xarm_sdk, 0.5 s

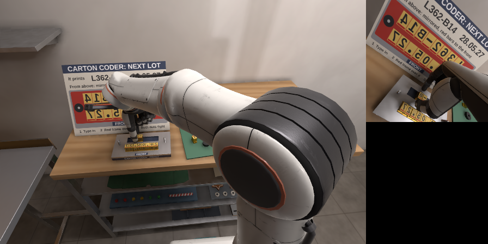R 548 302 54, -10 -3 -99, 99 1 -10, 20, tips 31 30 176, 30 80 178, 9 62 105, -14 57 94, -31 56 87. Base. Camera 24 152 593, 73 -5 -68, -7 -100 0
arm.set_servo_cartesian([548.3, 302.0, 54.2, -174.1, 1.6, 90.7])
arm.set_gripper_position(123)
arm.move_thumb(31.1, 30.0, 176.2)
arm.move_index(30.3, 80.2, 177.6)
arm.move_middle(8.6, 61.9, 105.4)
arm.move_ring(-13.8, 56.9, 93.9)
arm.move_little(-31.0, 55.7, 87.3)
base.move(0.0, 0.0, 0.0)

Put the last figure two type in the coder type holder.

arm.set_servo_cartesian([547.0, 276.7, 87.4, -174.6, 1.5, 75.3])
arm.set_gripper_position(105)
arm.move_thumb(29.1, 33.0, 177.2)
arm.move_middle(8.5, 61.2, 105.7)
arm.move_ring(-13.8, 56.9, 93.8)
arm.move_little(-31.2, 55.4, 87.0)
base.move(-0.1, 0.0, 0.0)
